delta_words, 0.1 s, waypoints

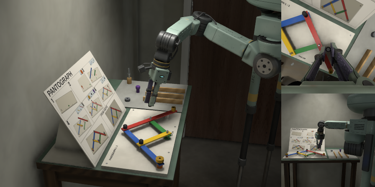R 40 612 1250, -23 97 -5, -23 0 97, 14. Base. Camera 706, 0 42 91, 100 0 0

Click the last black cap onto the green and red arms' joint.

R down 5 near 27 ccw 3 close 14
